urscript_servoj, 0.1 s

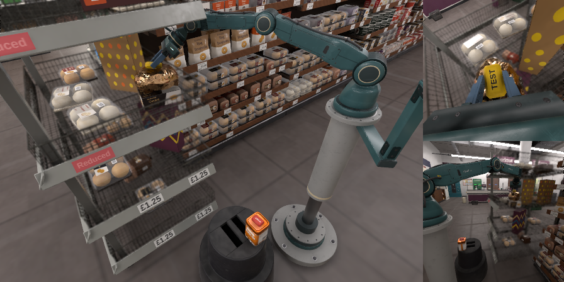R joints 19 67 32 -38 30 -7, 787 -114 1029, 74 30 -60, 38 -93 0, 39. Camera 360 768 1363, 17 -75 -64, -98 -18 -6
servoj([0.3361, 1.1637, 0.5625, -0.6558, 0.5292, -0.1178])
rq_move(165)

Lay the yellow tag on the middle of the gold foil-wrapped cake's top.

servoj([0.3365, 1.1657, 0.5638, -0.6550, 0.5281, -0.1196])
rq_move(114)
